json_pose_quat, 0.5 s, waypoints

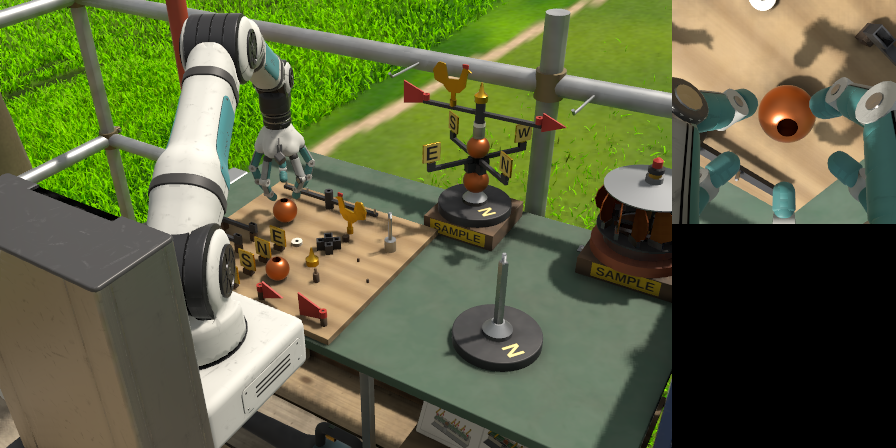R 656 316 105, -1 -1 -100, 26 96 -1, 68, tips 0 -42 147, 39 -13 147, 25 34 147, -25 34 147, -40 -13 147. Base. Camera -421 -590 901, 68 49 -54, 56 -83 -5
{"arm": {"position": [0.656, 0.316, 0.105], "rotation": [0.002, -0.132, -0.991, 0.003], "gripper": 0.068, "thumb": [0.000, -0.042, 0.147], "index": [0.039, -0.013, 0.147], "middle": [0.025, 0.034, 0.147], "ring": [-0.025, 0.034, 0.147], "little": [-0.040, -0.013, 0.147]}, "base": [0.000, 0.000, 0.000]}

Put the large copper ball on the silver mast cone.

{"arm": {"position": [0.656, 0.319, 0.046], "rotation": [0.001, -0.132, -0.991, 0.000], "index": [0.040, -0.013, 0.146], "middle": [0.025, 0.033, 0.147], "ring": [-0.024, 0.034, 0.147], "little": [-0.040, -0.013, 0.146]}}
